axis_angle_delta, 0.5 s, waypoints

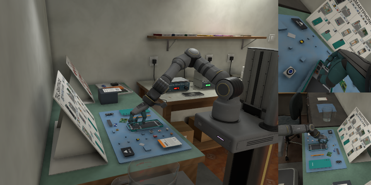R 525 -52 24, 6 0 -100, 100 -3 6, 6, tips 14 26 90, 15 52 91, 5 37 62. Base. Camera 804 749 452, -32 -90 -30, -94 33 1

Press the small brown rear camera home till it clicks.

position: 0.6 -0.2 0.1; rotation: -0.04 -0.91 0.42 3.3; gripper: 0.6; thumb: 0.0 0.0 0.0; index: 0.0 0.0 0.0; middle: 0.0 0.0 0.0
base: 0.0 0.0 0.0
